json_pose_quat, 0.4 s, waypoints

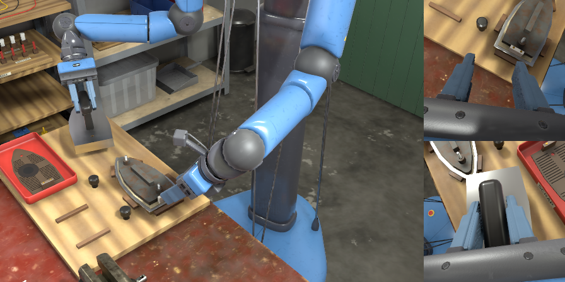R 379 -333 916, 42 56 -72, 80 -60 0, 32. L 513 65 918, 4 -69 -72, -100 -5 0, 51. Base. Camera 1129 570 1623, -67 -45 -59, -55 84 -1
{"right": {"position": [0.379, -0.333, 0.916], "rotation": [0.168, -0.829, -0.415, -0.335], "gripper": 0.032}, "left": {"position": [0.513, 0.065, 0.918], "rotation": [0.258, 0.673, -0.637, 0.272], "gripper": 0.051}, "base": [0.000, 0.000, 0.000]}

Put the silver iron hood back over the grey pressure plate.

{"right": {"position": [0.380, -0.333, 0.939], "rotation": [0.168, -0.828, -0.416, -0.337], "gripper": 0.000}}
